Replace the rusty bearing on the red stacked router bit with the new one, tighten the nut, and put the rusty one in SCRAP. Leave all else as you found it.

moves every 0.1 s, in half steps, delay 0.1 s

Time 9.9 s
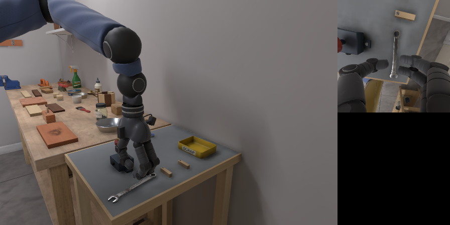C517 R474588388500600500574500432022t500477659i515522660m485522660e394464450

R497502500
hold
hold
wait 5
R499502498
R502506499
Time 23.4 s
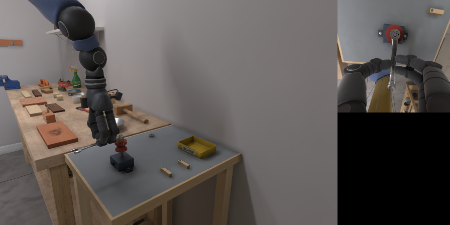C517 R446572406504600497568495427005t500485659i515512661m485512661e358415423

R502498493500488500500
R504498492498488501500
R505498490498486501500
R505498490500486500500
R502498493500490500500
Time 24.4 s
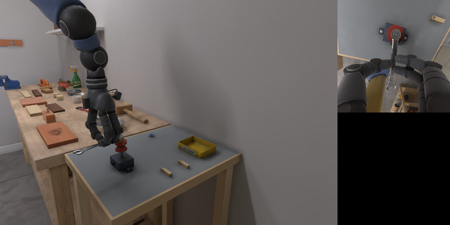C517 R447572404504600497578495438005t500484659i515512661m485512660e360415423

R512498487500470500500e526502499
R515498487500468500500e524506503
R515498490500466500500e522508505
R515498490499466498500e521508503
R514498491499468498500
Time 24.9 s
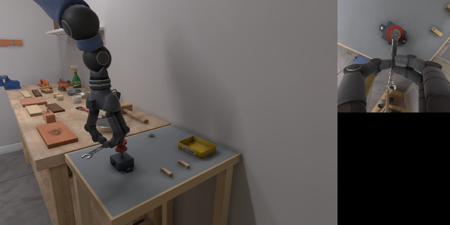C517 R451572402504600499592496461005t500484659i515512661m485512660e364415423

R513498494498470501500
R513498494498470501500
R512498495500472500500
R509498495500478500500
R503498497499488498500
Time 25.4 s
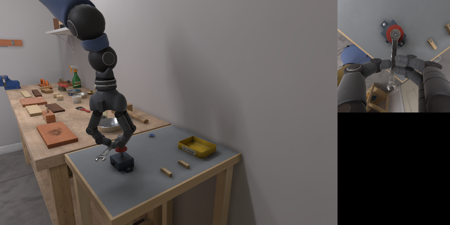C517 R456572401505600500599496488005t500484659i515512661m485512661e368416423

R499498498499496498500
hold
hold
R493498498499508498500t500516489i500485490m500486491e503500500
R490498498500514497500t500511493i500490494m500490495e494502502
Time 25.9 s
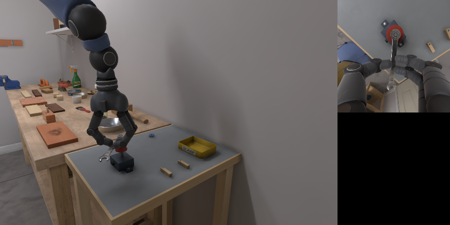C517 R457572401505600500600495493005t500484659i515512661m485512661e369417424

R492498499500510497500t500504498i500496498m500497498e497506505
Rt500499500i500501500m500501500
Rt500498500i500502500m500502500
Rt500496500i500504500m500504500
Rt500494500i500507500m500507500
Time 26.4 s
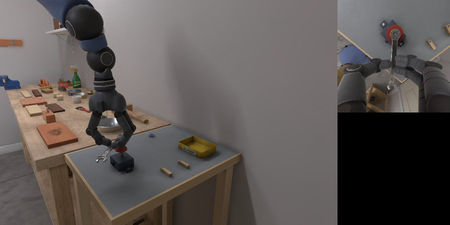C517 R456573401506600500599494486007t500483659i515513661m485513661e367417424

Rt500497500m500505500
Rt500499499i500503499
hold
Rm500500499
hold
R496500498504500499500
R497504497509500498500
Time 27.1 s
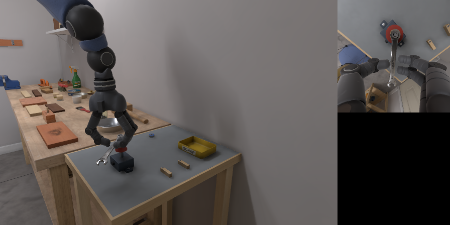C517 R456573401506600500599494487016t500479659i515518660m485518660e367417424

R497506497512500498500
R497504497512500498500
R496500498507500499500
R496498498
hold
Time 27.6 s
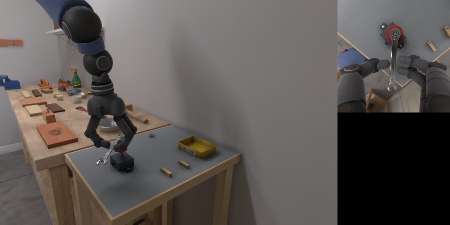C517 R456574401507599508599494486016t500479659i515518660m485518660e372415421

Rt500504500i500496500m500496500
Rt500505500i500495500m500495500
Rt500505500
Rt500504500i500495500m500495500
Rt500499500i500495500m500495500
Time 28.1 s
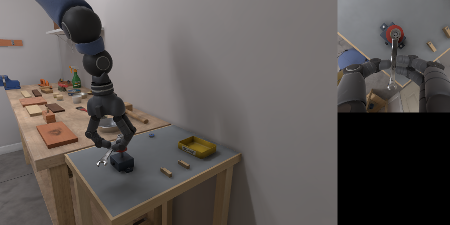C517 R456574401507599508599494486008t500484659i515514660m485514660e372415421

Rt500499500i500499500m500499500
Rt500502498i500499498m500499498
hold
Rt500504498i500498499m500498499
hold
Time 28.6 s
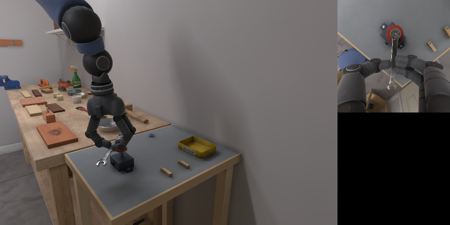C517 R456574401507599508599494486006t500484658i515513659m485513660e372415421

Rt500504499m500497499
Rt500504498i500497499m500496498
Rt500505498
R497494500497500500500i500496499
R497492500494500500500
R497490500493500501500
R498488501493500501500
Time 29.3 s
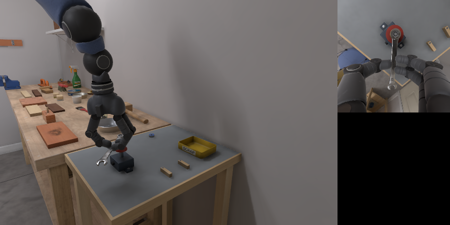C517 R456574401507600505599493486006t500484659i515513660m485513660e369416422

R500488500494500502500
R497488500496500501500
R497490500497500500500
R497490500
hold
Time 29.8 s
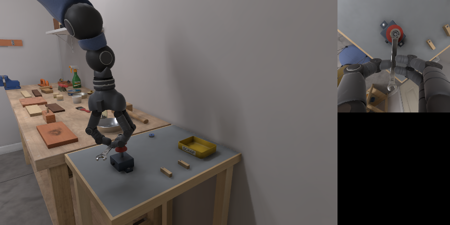C517 R456572401506600501599494486006t500484659i515513661m485513660e367416423

hold
hold
R497488500t500506496i500495496m500494497e503496495
R499480498t500507496i500494496e499492490
R503478495500504500500e504492492
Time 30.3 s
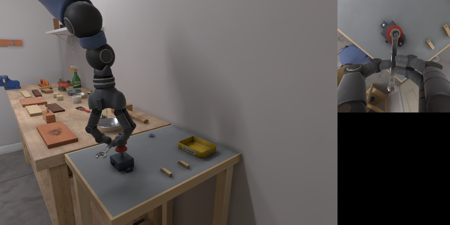C517 R456570401507600501599494486006t500484659i515513660m485513660e366415423

R509484489498510501500e513496494
R521498485498520501500e531504500
R529512478499528498500e548512504
R533520474499530498500e556514505
R533522474500532500500
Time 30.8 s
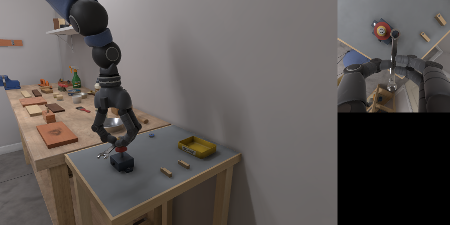C517 R461570397506600499595494470006t500485659i515513660m485513660e370415421

R533524474500534500500
R533524474499532498500
R533524474499532498500
R532526476499532498500e561520495
R526536478499528498500
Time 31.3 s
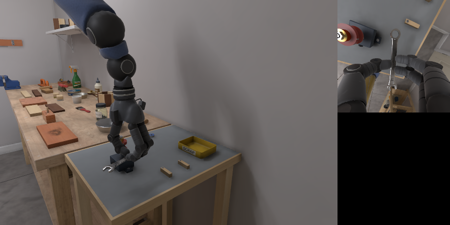C517 R472578391505600497581494442006t500485659i515513660m485513660e386419422

R518548485500520500500
R509558489500510500500
R503562495e551546520
R497556497e544542518
R496542498t500505497i500495497m500495498e533536514
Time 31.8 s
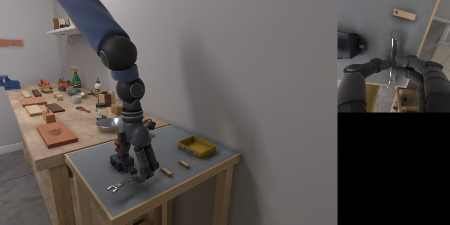C517 R476593388504600495574494433006t500485659i515513660m485513660e400428424

R496526498t500502499i500498499m500498499e523526509
R497512500t500499500i500501500m500501500
Rt500498500i500502500m500502500
Rt500496500i500504500m500504500
Rt500494500i500507500m500507500
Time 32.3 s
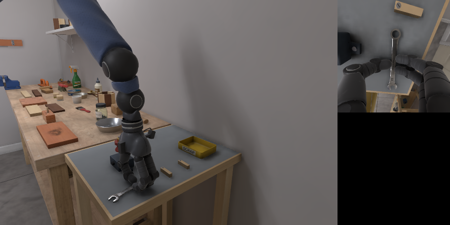C517 R476599388504600496574494433008t500483659i515514660m485514660e404433426

Rt500494500i500507500m500507500
hold
Ri500503500m500503500
hold
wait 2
R499480498
